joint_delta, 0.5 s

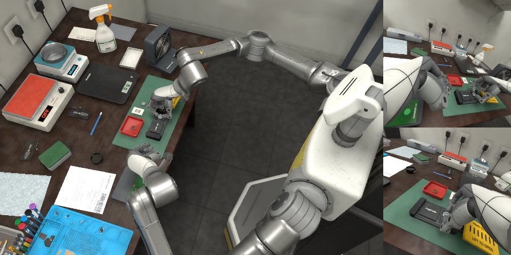R joints 71 35 -51 92 -123 70 -120, 648 60 32, -7 31 -95, 97 22 0, 4, tips 17 37 123, 18 66 124, 7 48 68, -11 46 60. L joints 22 53 6 119 -113 67 -111, 582 229 116, 24 -78 -57, -96 -29 0, 0, tips 23 -48 87, 19 -52 135, 6 -47 80, -11 -44 71. Torso joints 478. Camera 191 632 1109, 26 -46 -85, -86 -51 1

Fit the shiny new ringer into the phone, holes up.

R493504495515485496509496t501511496i502489495m500500500r500500500 Lt500500500i500499500m500500500r500500501
